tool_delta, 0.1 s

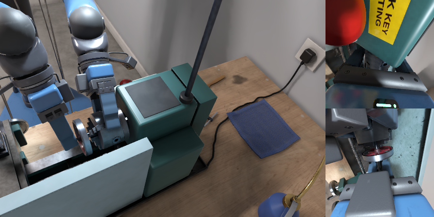R -124 480 282, 38 85 -36, 44 -51 -74, 17. L -51 483 329, 29 56 -77, 29 -82 -49, 81. Camera 682, 11 78 62, 99 -14 0

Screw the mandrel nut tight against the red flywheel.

R500499501479496498505 L500500500500500501490
